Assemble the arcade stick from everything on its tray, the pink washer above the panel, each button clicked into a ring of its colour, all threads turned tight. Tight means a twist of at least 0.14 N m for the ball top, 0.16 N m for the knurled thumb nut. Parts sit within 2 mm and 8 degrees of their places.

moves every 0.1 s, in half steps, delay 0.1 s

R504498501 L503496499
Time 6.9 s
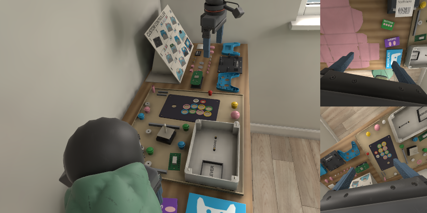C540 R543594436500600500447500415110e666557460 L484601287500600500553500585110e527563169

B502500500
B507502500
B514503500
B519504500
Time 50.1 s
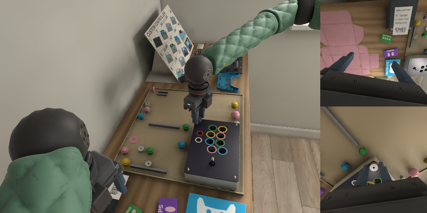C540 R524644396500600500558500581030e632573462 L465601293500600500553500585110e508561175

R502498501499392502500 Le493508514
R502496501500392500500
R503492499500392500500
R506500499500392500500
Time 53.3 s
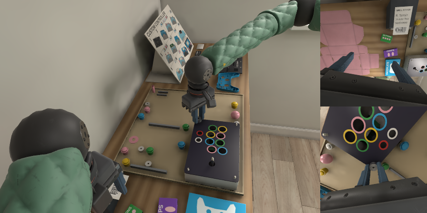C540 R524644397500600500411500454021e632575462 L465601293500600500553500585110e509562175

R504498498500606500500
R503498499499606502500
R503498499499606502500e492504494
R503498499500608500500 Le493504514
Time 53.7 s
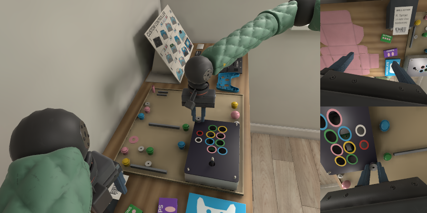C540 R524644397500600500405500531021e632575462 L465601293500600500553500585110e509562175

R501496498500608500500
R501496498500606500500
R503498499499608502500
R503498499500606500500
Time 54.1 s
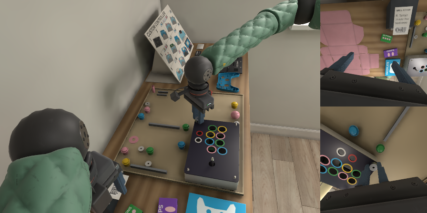C540 R524644397500600500459500591021e632573461 L465601293500600500553500585110e509562175

R504496501500606500500
R504496501500608500500
R503498502500608500500e489504495
R503498502500608500500
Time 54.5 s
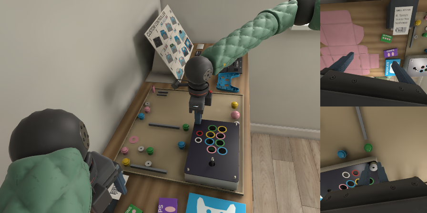C540 R524644396500600500537500593021e632574462 L465601293500600500552500585110e509562175

R503498502500606500500
R503498502500608500500e487504494
R503498502500610500500 Le493508514
R503498502500610500500e487502494
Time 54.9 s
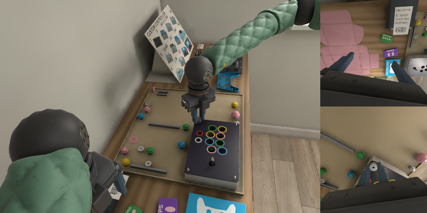C540 R524644396500600500593500537021e632573462 L465601293500600500552500585110e509561175

R503496502500606500500 Le493506514
R505498503500608500500e492498494
R505496503500578500500 Le493510514
R505496503501534498500e491500496
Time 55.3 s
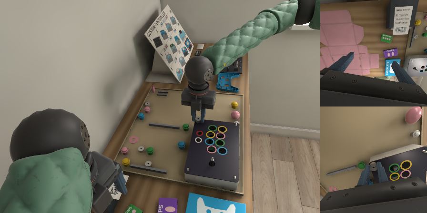C540 R524644396499600500590500456021e632573462 L465602293500600500553500585110e508563175

hold
hold
R504496501500496500510
R504496501500478500500
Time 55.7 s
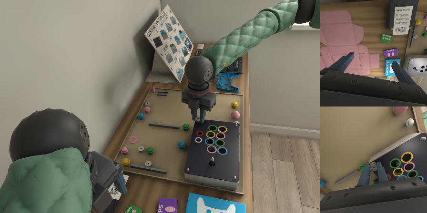C540 R524644396500600500582500443021e632572462 L465601293500600500553500585110e509562175

R503496502500454500500
R502498501500428500500
R501498498500404500500
R501496498500396500500e489504495
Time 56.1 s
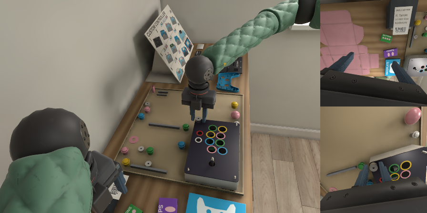C540 R524644397500600500596500474031e632573462 L465601293500600500553500585110e509562175

R503496499502394501500
R503496499502394501500
R502498501500394500500
R502498501500394500500
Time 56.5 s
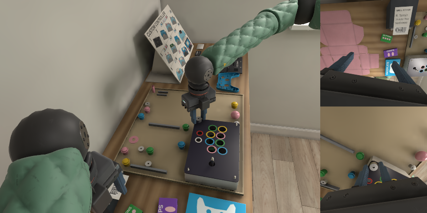C540 R524644396500600500586500551031e632573462 L465601293500600500553500585110e509562175

R503498499500392500500e487506494
R503498499500392500500
R502496501500394500500
R502498501500394500500e489508495
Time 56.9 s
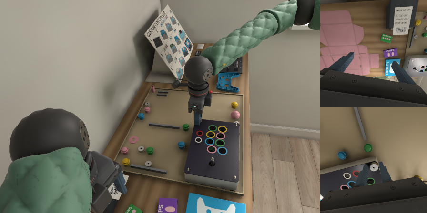C540 R524644396500600500521500598031e631574461 L465601293500600500553500585110e509562175

R502498501499394502500
R503498499499392502500
R504498501500392500500e491508496
R503496499500392500500 Le493504514
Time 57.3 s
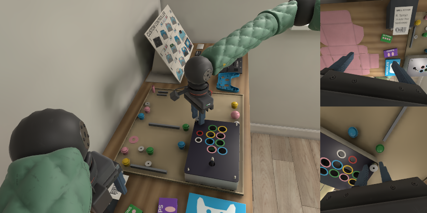C540 R524644396500600500444500583031e632575462 L465601293500600500553500585110e509561175

R503496499500394500500e489504495
R502498501500392500500 Le493508514
R502494501500394500500e489504495
R504500501500394500500
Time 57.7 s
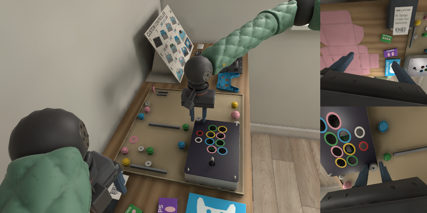C540 R524644396500600500401500515031e632574462 L465601293500600500553500585110e509561175

R502494501499394502500
R504500501500394500500
R503496499500394500500e490504493
R503496499500394500500
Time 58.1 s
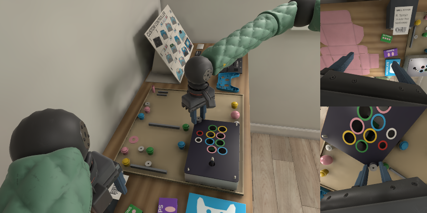C540 R524644396500600500422500438031e632575462 L465601293500600500553500585110e509561175

R502496501500394500500
R502496501500394500500e491502496
R504500501500392500500
R503498499500420500500
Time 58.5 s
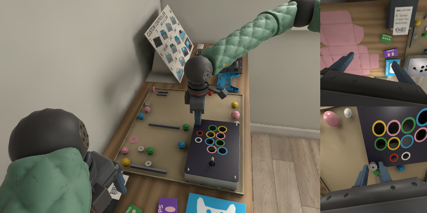C540 R524644396500600500490500400031e632575462 L465601293500600500552500585110e509562175

R503498499500466500500
hold
R502496501
R502498501500502500469
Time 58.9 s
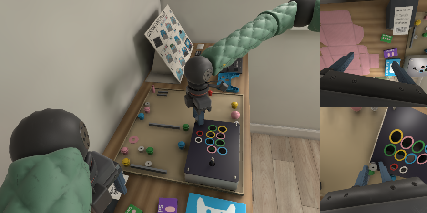C540 R524644396500600500527500404031e632575462 L465601293500600500553500585110e509562175

R502498501500514500500
R503498499500534500500
R503498499500562500500
R503498499500588500500e489500495
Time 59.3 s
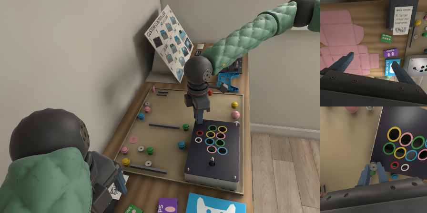C540 R524644396500600500515500401021e632575462 L465601293500600500553500585110e509562175

R503498499500602500500
R504498498500606500500
R504498498500608500500
R504498498500608500500e492504494
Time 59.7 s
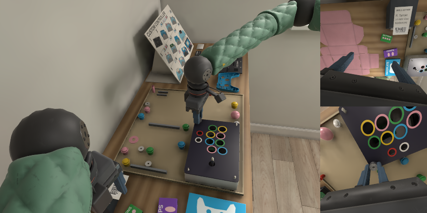C540 R524644397500600500445500417021e632575462 L465601293500600500553500585110e509561175

R504498498500606500500
R502498497500608500500
R502498497499606502500
R502498497499606502500e489500495
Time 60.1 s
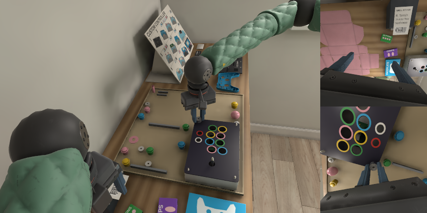C540 R524644397500600500401500484021e632575462 L465601293500600500553500585110e509563175

R502498497500608500500
R502498497500608500500
R502498497499608502500
R502498497499608502500
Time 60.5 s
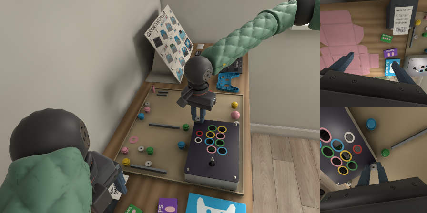C540 R524644397500600500420500561021e632574462 L465601293500600500553500585110e509562175

R501498498499606502500e487506494
R501498498499606502500
R501498498499606502500
R501498498500608500500e487504494
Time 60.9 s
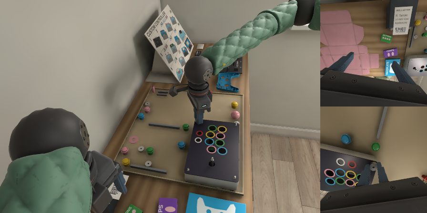C540 R524644396500600500489500599020e632574462 L465601293500600500553500585110e509561175

R500498500500610500500
R500498500500606500500
R502498501502606501500e492500494
R502498501502610501500
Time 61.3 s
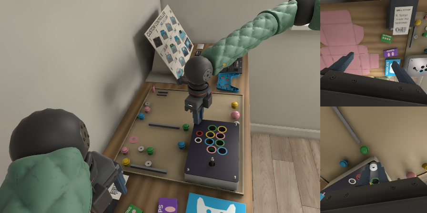C540 R524644396501600500565500576020e631574461 L465601293500600500553500585110e509561175

R502498501500608500500
R502498501500608500500
R503498502500608500500e491500496
R503498502500608500500
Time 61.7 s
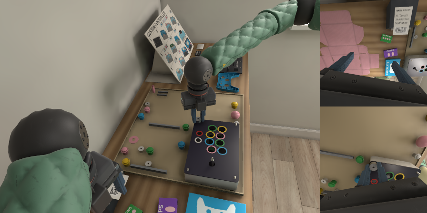C540 R524644396500600500600500504020e631574461 L465601293500600500552500585110e509563175

R503498502500592500500
R503498502500554500500
R504498501500516500500
hold
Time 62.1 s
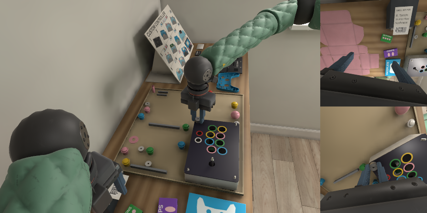C540 R523644396500600500583500444020e631573461 L465601293500600500552500585110e509562175

hold
R506498502500478500510
R506498502500452500500
R503498502500426500500e489506495
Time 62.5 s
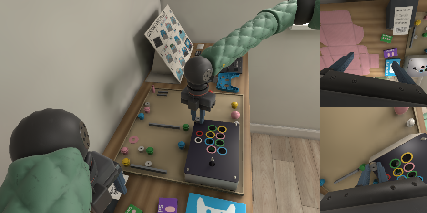C540 R523644396500600500586500448020e631573461 L465601293500600500553500585110e509562175

R502496501500404500500
R503496499502392501500
R503498499500392500500e487510494
R500498500500392500500
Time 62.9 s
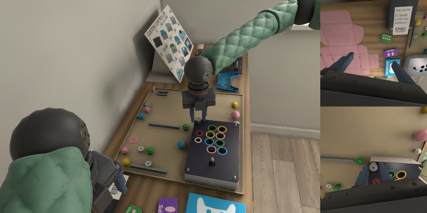C540 R524644396500600500599500513030e632574461 L465601293500600500553500585110e509561175

R500498500499394502500e487508494
R503498499500392500500
R503496502500394500500
R502498501500392500500e489510495
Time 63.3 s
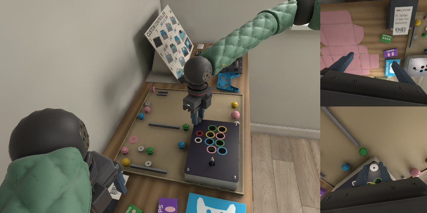C540 R523644396500600500559500581030e631574461 L465601293500600500553500585110e509561175

R502496501499392502500
R503496499499392502500
R504498501500394500500e492504494
R503498499500392500500
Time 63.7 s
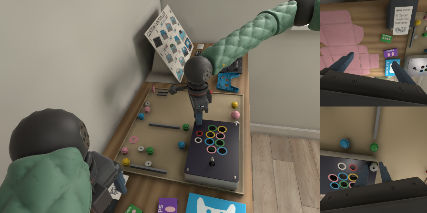C540 R523644396500600500481500598030e631575462 L465601293500600500553500585110e509561175

R502496501500392500500
R502494501500392500500e492502497
R504498501500392500500
R503498499500394500500
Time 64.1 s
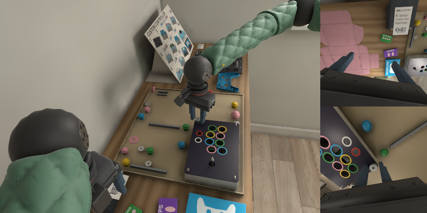C540 R523644396500600500415500553030e631574461 L465601293501600500553500585110e509562175

R503500499500392500500
R502498501499394502500e489508495
R502496501500394500500 Le493502514
R503496499500392500500e487506494
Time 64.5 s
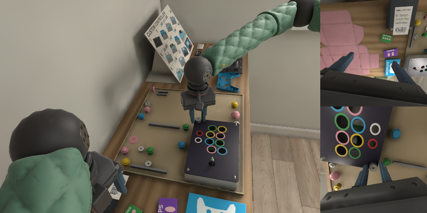C540 R523645396500600500403500475030e631575462 L465601293501600500553500585110e509561175

R503500499500392500500 Le493510514
R502492501499392502500e491500496
R504500501500394500500 Le494510513
R503494499500394500500e487506494
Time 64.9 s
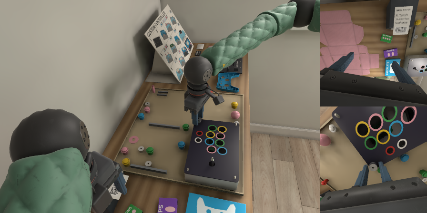C540 R524645396500600500453500412030e632575462 L465602293501600500553500585110e509561175

R504502501500394500500 Le493512514
R500492500500420500500e487500494
R504502501500466500500e490504493
hold
